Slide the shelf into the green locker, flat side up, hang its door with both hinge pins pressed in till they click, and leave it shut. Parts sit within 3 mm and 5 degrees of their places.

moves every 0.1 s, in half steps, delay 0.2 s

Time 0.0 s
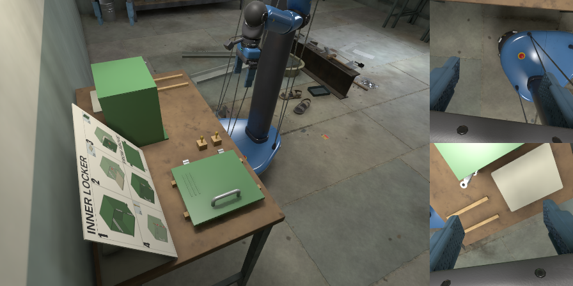C546 R414588478498600497401498487094e464556536 L528628461493600496469502595094e585589521

hold
B502503506
B505512521
B509522537
B511527546
B511526546
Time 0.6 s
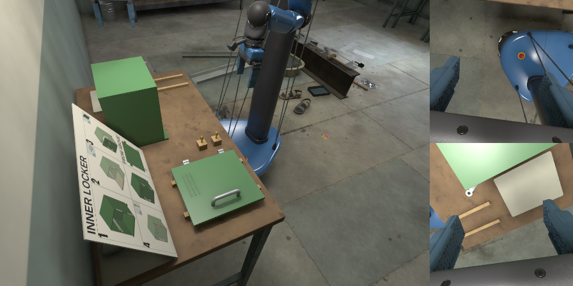C546 R417587470498600496402498483094e465556531 L532628458493600495465503594094e586589519

B509520535
B504509517
hold
R493494524
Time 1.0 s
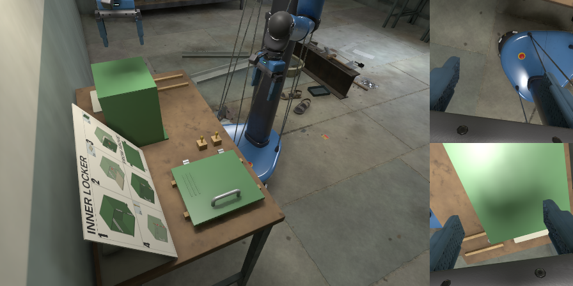C546 R431588438498600498404498471094e470556508 L546629441493600496454501589094e592589512

hold
hold
hold
hold
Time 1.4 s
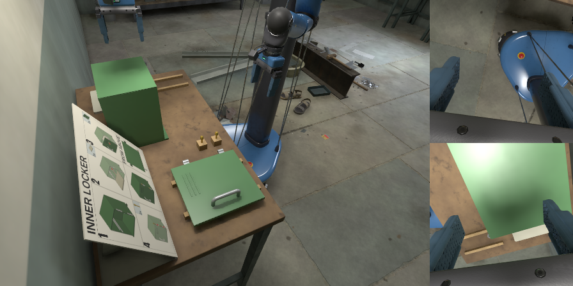C546 R429587444499600496404498471094e470556508 L545628446494600494454503589094e592589512

hold
hold
hold
R488496507496480502460 L484490488495516503460 B500500500
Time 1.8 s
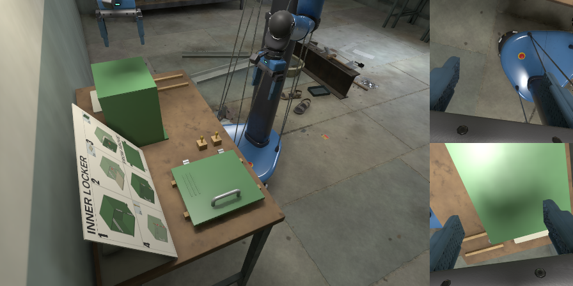C546 R430588440498600498404498471094e470556507 L546629443494600495454501589094e592589512

R479498503493456504460 L466482464489534506460
R470498500489434506460 L451474440486548508460
R461498503487418509500 L438468429482558510500
R456496511486410512460 L433464427477564508467
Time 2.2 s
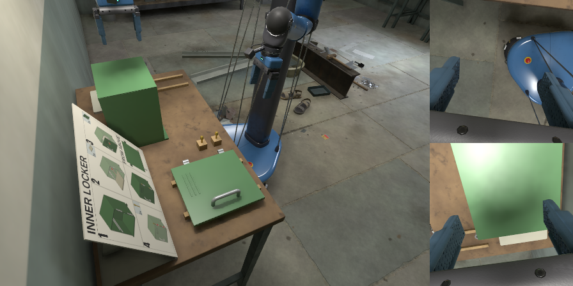C546 R427587442498600493414494450094e469557508 L541625439490599491470506595090e590590509

R454496516486408517460 L429462429474564507500
R455500518486406521460 L429462429472564506500
R457504517487408526460 L430464426469564506500
R457506517488410529460 L429468425465564503500
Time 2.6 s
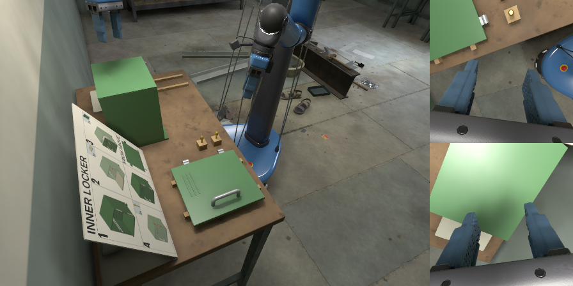C546 R417587444496598480467480408054e465560513 L526618422477596482517522596054e581594495

R458510519489410531460 L428472423464564501500
R459518520490410535500 L428476423462564500500
R458522523492412541500 L427478424459562500500
R457528526494416544500 L426482427455560497500
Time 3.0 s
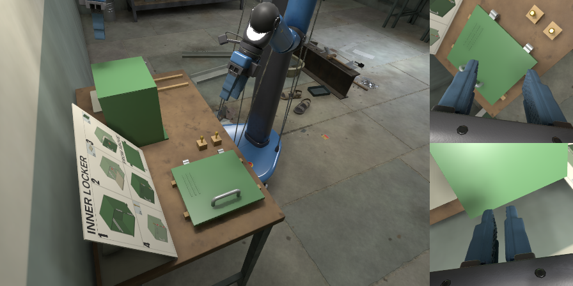C546 R408589448493594467539472412014e463564520 L510611405464589472559545567050e572595481

R459532529494416547500 L428484426452560496500
R460540531496418550500 L431484428451556495500
R460544531498420556500 L437486434453550494500
R461550533502422558500 L449490448461540496500
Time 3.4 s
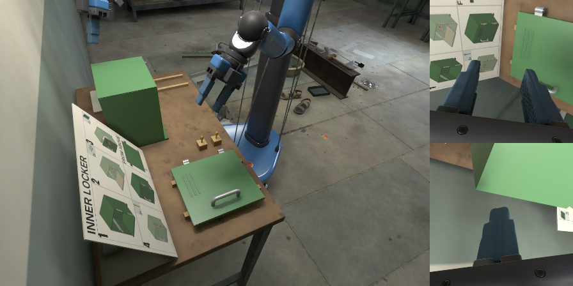C546 R398596454487589455590492457000e462570528 L493607388451579463581557516050e565593470

R459556538503426560500 L466492464471528497500
R461560542507428562500 L484496484486514499500
R462562543511432567500
R465562544513436566500
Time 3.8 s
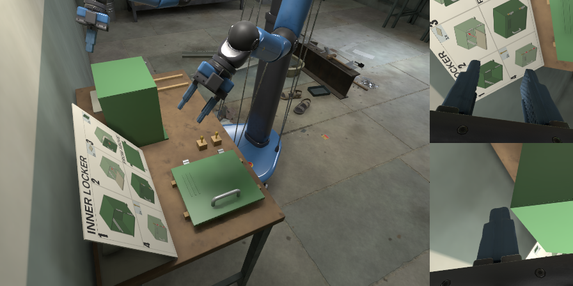C546 R389608462478581446593535514000e465576538 L483605377443571459582553479050e560591464

R469560544514442563500
R475548534513456552500
R483532523508470536500
R491516512506484519500
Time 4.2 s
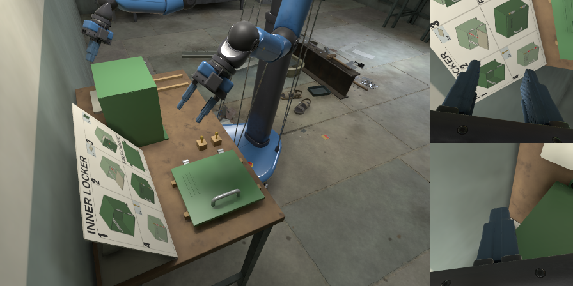C546 R381621471467573440551567554000e469582546 L483605377443571459582553478050e560591463

R497504504
hold
hold
hold
L500500500
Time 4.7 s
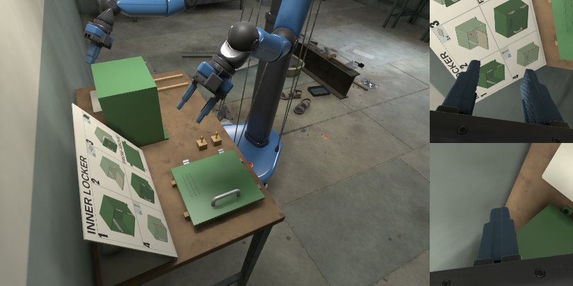C546 R379624473464571439536571561000e470583548 L483605377443571459582553478050e560591463

R500506500e500506500 L500506500e500506500
R500518500e500518500 L500516500e500518500
R500530500e500532500 L500530500e500532500
R500540500e500540500 L500540500e501540502
R500550500e500542500 L500550500e502542504
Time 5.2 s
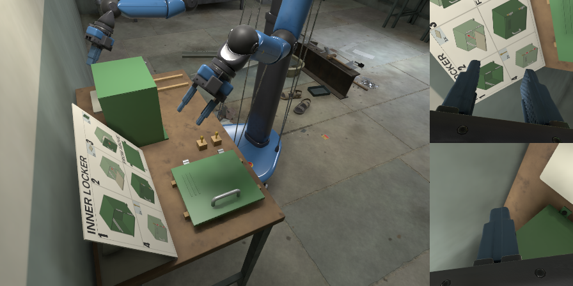C546 R379627473464571439536571561000e470585548 L483608377443571459582553478050e560593463

R500548500e500540500 L500548500e502542504
R500544500e500540500 L500544500e501540502
R501538502e500540500 L500538500e500540500
R501536502e500540500 L501536502e500540500
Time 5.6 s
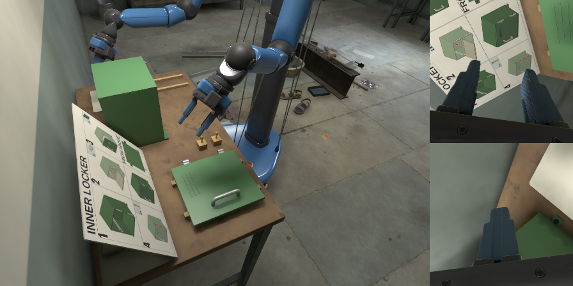C546 R379638473464571439536571561000e470594548 L483619377443571459582553478050e560602464

R500538500e500540500 L500536500e500540500
R500538500e500540500 L500540500e500540500
R500538500e500540500 L500538500e500540500
R500540500e500540500 L500540500e501540502
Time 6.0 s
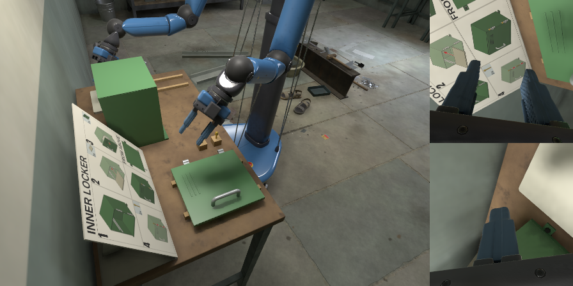C546 R379647473464571439536571561000e470603548 L483628377443571459582553478050e560611464

R500540500e500540500 L502540499e501540502
R500538500e500540500 L503538501e501540502
R500538500e500540500 L501536502e500540500
R500536500e500540500 L500536500e500540500
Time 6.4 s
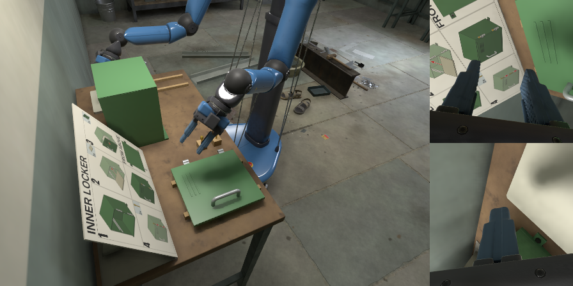C546 R379656473464571439536571561000e470612548 L483637377443571459582553478050e560620464

R500528500e501540502 L500528500e498540496
R500516500e501530502 L500516500e498528496
hold
hold
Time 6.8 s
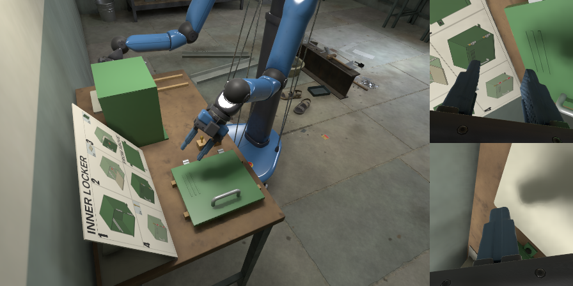C546 R379663473464571439536571561000e470621548 L483644377443571459582553478050e560629464

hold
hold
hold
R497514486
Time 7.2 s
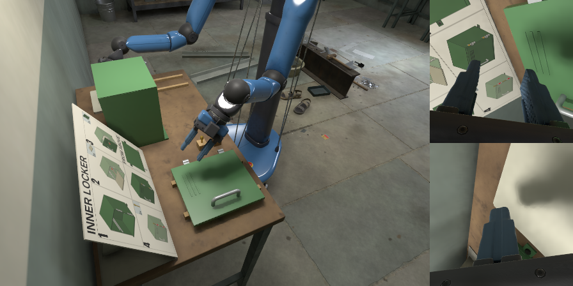C546 R379663473464571439536571561000e470622548 L483644377443571459582553478050e560630463

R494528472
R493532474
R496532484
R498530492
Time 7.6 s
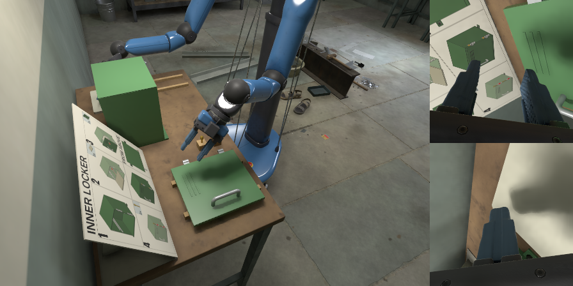C546 R378667469464571439536571561000e468621546 L483644377443571459582553478050e560630463

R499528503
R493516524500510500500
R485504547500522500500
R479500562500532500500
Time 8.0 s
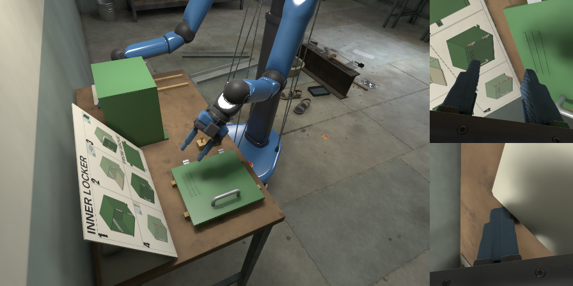C546 R378673468464571439536571561000e467619545 L483644377443571459582553478050e560630463

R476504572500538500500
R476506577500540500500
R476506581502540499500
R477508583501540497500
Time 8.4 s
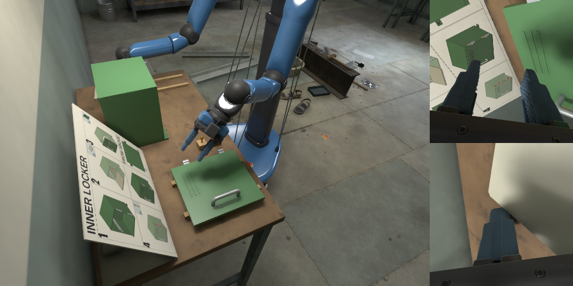C546 R373673482449570450550571549000e471623549 L484644377443571459582553479050e560630463

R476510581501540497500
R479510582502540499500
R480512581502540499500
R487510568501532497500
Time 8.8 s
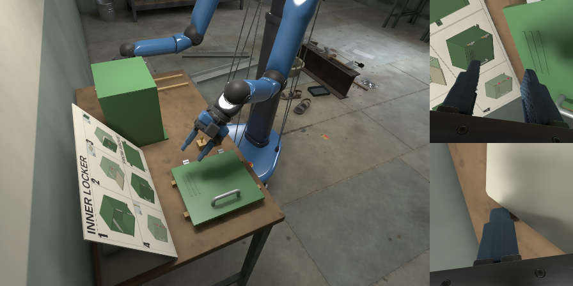C546 R368672496438570464561571534000e476626554 L484644377443571459582553478050e560630463

R490506553502524499500
R494506531502516499500
hold
R500504500
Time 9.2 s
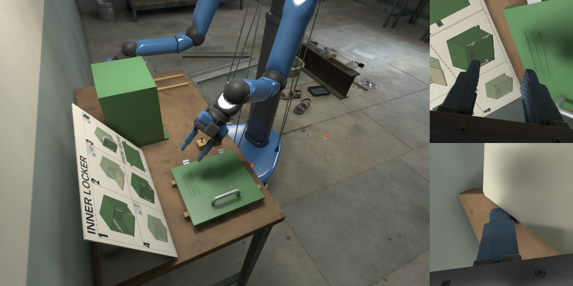C546 R365673512431570481568571518000e478627556 L483644377443571459582553478050e560630463

hold
hold
hold
hold
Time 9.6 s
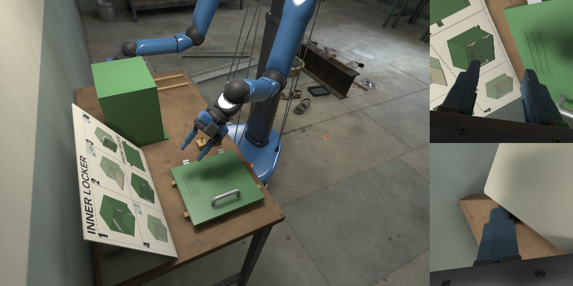C546 R365674513432571482569571517000e477627556 L483644377443571459582553478050e560630463

hold
hold
hold
hold
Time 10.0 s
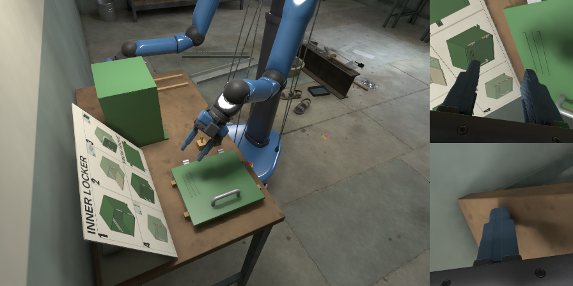C546 R365674512432571482569571517000e477627556 L483644377443571459582553478050e560630463

hold
hold
hold
R501494502
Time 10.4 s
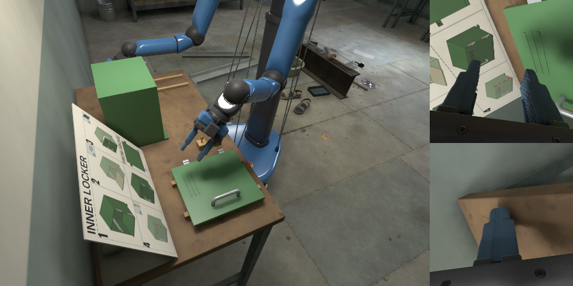C546 R365674512432571482569571517000e477627556 L483644377443571459582553478050e560630463

R501476502
R506460506502498499540
R527458529511496496540
R549468553519494494540
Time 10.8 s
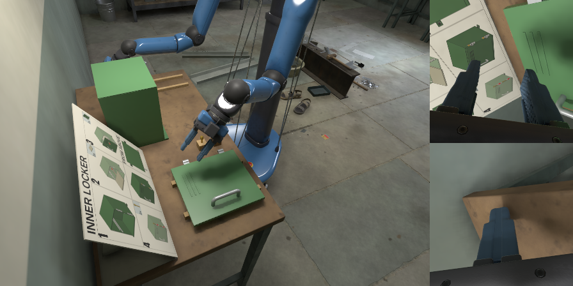C546 R365670512432571482569571518000e478627556 L483644377443571459582553478050e560630463

R562480569526492493540
R569490576527490492540
R571496580529490491540
R571496580529492491540
